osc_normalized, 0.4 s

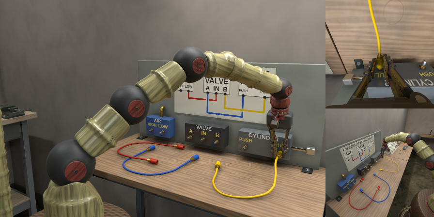R 627 -583 84, 20 -7 -98, 26 97 -1, 22. Base. Camera -593 -461 513, 93 29 -21, 30 -96 -1

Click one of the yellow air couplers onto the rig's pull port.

[-0.007, 0.003, 0.004, -0.006, 0.003, 0.009, 0.37, 0.000, 0.000, 0.000]
